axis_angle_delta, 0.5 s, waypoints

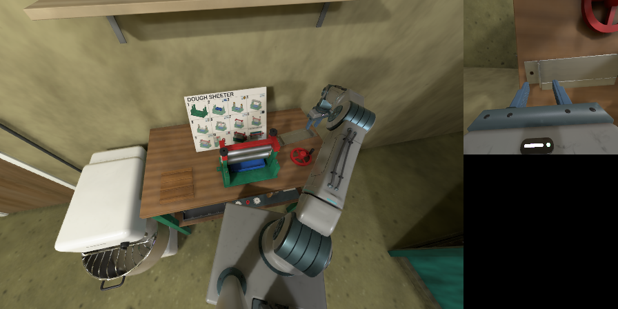R 732 -178 57, 0 0 -100, -50 87 0, 48. Base. Head 11 56. Camera -7 164 735, 54 11 -83, 20 -98 0

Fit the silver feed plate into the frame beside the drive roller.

position: 0.1 0.1 -0.4; rotation: -0.50 -0.52 -0.69 0.1; gripper: 3.0
base: 0.0 0.0 0.0
